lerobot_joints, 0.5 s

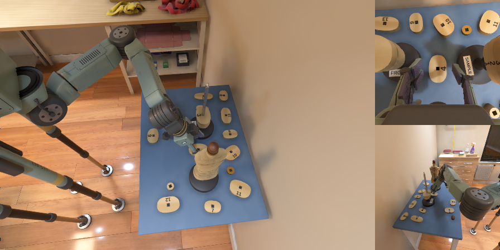R joints -23 98 88 121 110 79 106, 658 -309 847, 43 -22 -88, -46 -89 0, 67. Torso joints 604. Base. Camera 465 -552 1518, 26 44 -86, 87 -49 1
{"j1.pos": -22.8, "j2.pos": 97.6, "j3.pos": 88.0, "j4.pos": 120.7, "j5.pos": 109.9, "j6.pos": 79.0, "j7.pos": 106.3, "grip.pos": 56, "t1.pos": 604.0, "forward.pos": 0.0, "left.pos": 0.0, "turn_left.pos": 0.0}

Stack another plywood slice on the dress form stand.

{"j1.pos": -22.5, "j2.pos": 96.3, "j3.pos": 90.4, "j4.pos": 120.9, "j5.pos": 112.4, "j6.pos": 77.9, "j7.pos": 105.1, "grip.pos": 56, "t1.pos": 604.0, "forward.pos": -0.1, "left.pos": 0.1, "turn_left.pos": 0.0}
